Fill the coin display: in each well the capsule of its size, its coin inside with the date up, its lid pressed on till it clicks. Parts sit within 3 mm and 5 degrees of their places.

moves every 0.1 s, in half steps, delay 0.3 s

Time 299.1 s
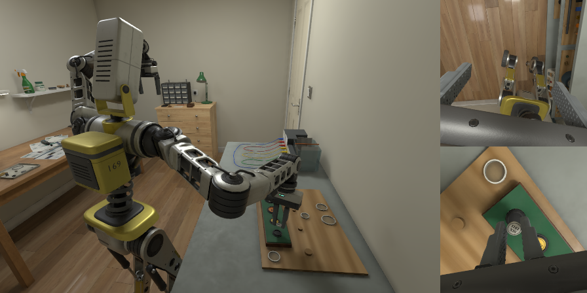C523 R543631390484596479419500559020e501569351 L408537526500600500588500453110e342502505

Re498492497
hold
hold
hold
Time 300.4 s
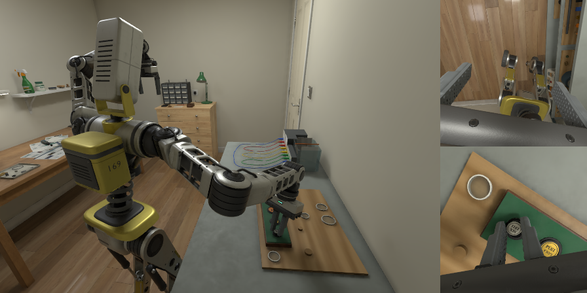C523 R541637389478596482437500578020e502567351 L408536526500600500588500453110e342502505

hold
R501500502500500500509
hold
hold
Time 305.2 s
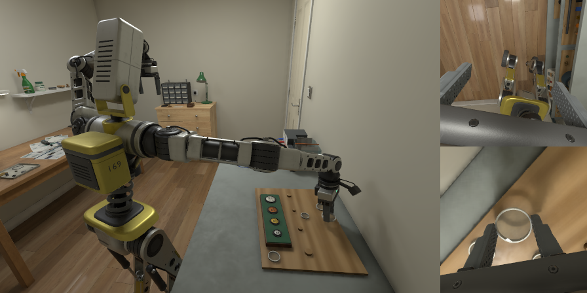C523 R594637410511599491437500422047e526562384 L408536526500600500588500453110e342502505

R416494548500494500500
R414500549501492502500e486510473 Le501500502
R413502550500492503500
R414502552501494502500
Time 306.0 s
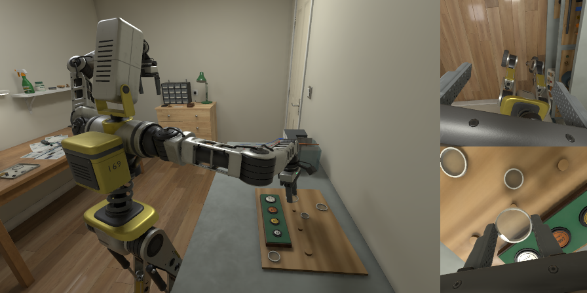C523 R561631429512599492445500417047e520563371 L408536526500600500588500453110e342502505

R478510513
R493504505
hold
hold
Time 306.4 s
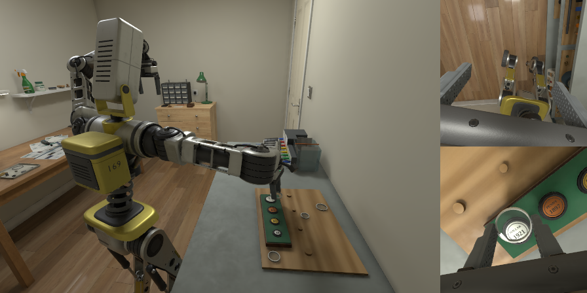C523 R552632434512599493449500414047e521562372 L408536526500600500588500453110e342502505

R491510504
R481520511
R479522512
R487518509
R493516505
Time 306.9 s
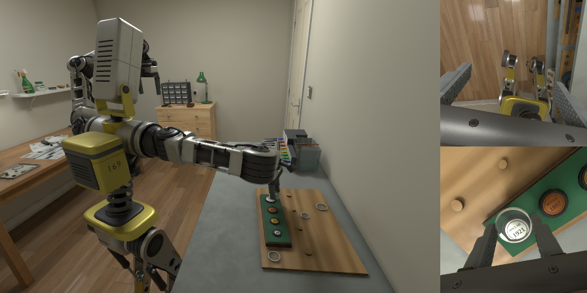C523 R551633435512599493448500414047e521562372 L408536526500600500588500453110e342502505

R496514501
R500508500
R500506500500500500510
hold
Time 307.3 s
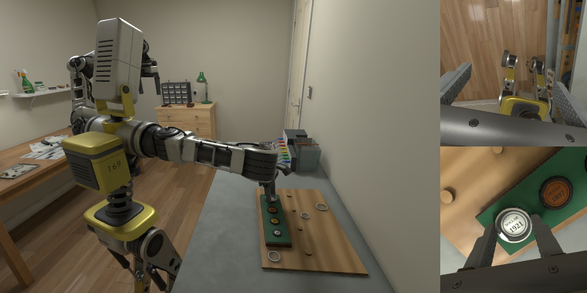C523 R548637437512599493449500414047e522562374 L408536526500600500588500453110e342502505

hold
hold
R500490500503500508500
R500482500508500514500
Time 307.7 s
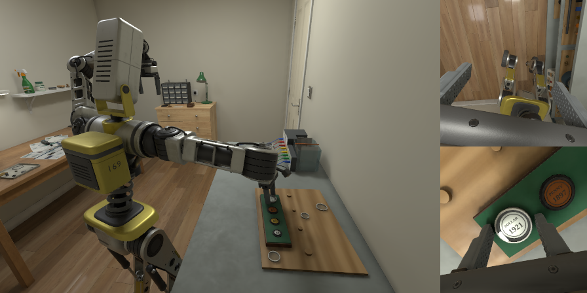C523 R547639437512599493449500414057e522562375 L408536526500600500588500453110e342502505

R500484500509500516500
R500494500509500516500
R501498502507500510500
hold
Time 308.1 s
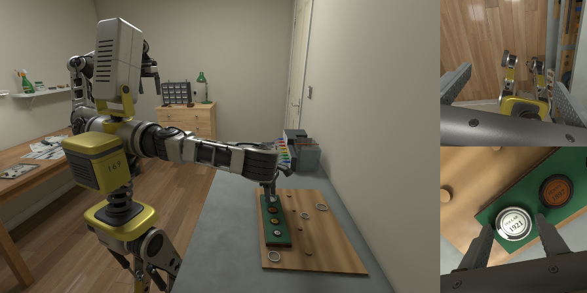C523 R547637437507600496448500414057e522562374 L408536526500600500588500453110e342502505

hold
R500500500500500500475
hold
hold
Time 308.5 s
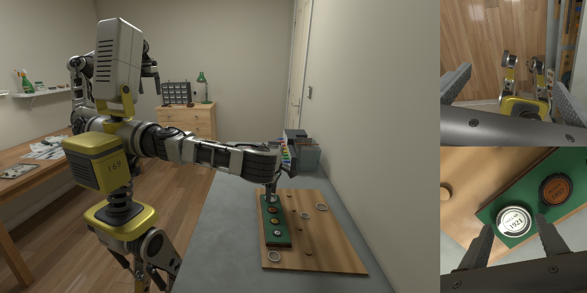C523 R547636437500600500449500414057e521562372 L408536526500600500588500453110e342502505

hold
R500502500
R500508500
R500512500
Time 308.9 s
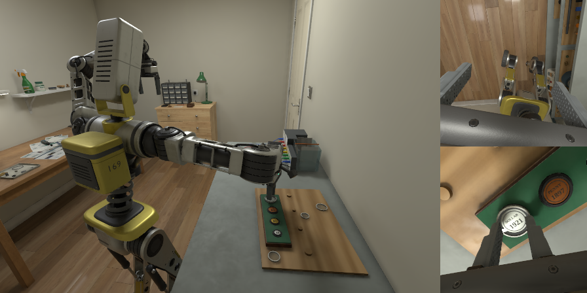C523 R547636437500600500449500414032e521562372 L408536526500600500588500453110e342502505

R500516500
R500518500
R500522500
R500524500
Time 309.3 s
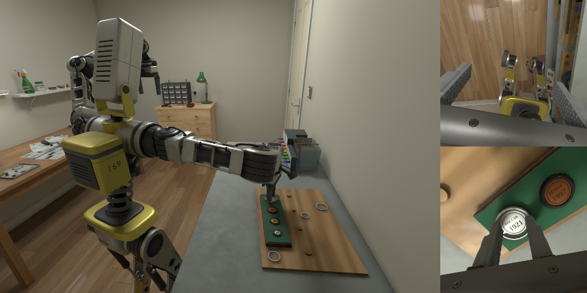C523 R547637437500600500448500414032e521562373 L408536525500600500588500453110e342502505

R500524500
hold
hold
R502504499
R506486498500500500520
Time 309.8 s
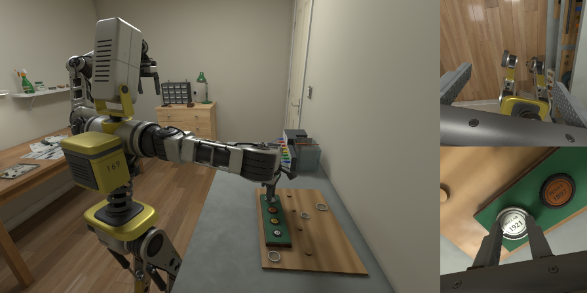C523 R547638437500600500448500414033e521562373 L407537525500600500588500453110e342502505

R530468493498500497500
R558458488496500491500
R580470485495500489500
R593488483496500491500
R598500482494500492500
